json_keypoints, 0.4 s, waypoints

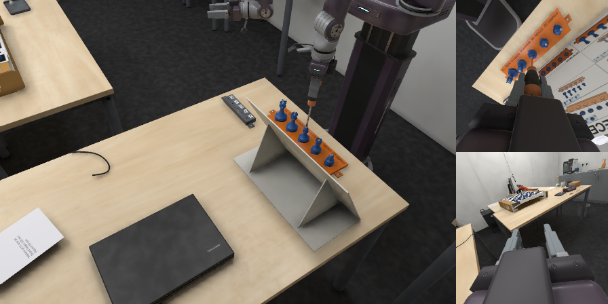R 417 -456 255, 79 -60 -9, -61 -80 0, 50. L 386 149 239, -1 1 -100, 81 58 0, 30. Base. Camera 1100 761 942, -36 -56 -75, -85 53 0
{"right": {"points": [321.8, -383.4, 265.7, 438.1, -427.9, 254.7, 395.9, -483.4, 254.5]}, "left": {"points": [387.6, 148.4, 359.3, 406.6, 163.6, 239.1, 366.2, 134.6, 239.4]}, "base": [0.0, 0.0, 0.000]}

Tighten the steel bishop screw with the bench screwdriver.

{"right": {"points": [322.2, -383.4, 265.4, 438.4, -427.9, 254.4, 396.2, -483.4, 254.3]}, "left": {"points": [387.0, 150.7, 356.5, 409.4, 143.2, 236.4, 364.2, 159.4, 236.6]}, "base": [0.0, 0.3, 0.000]}
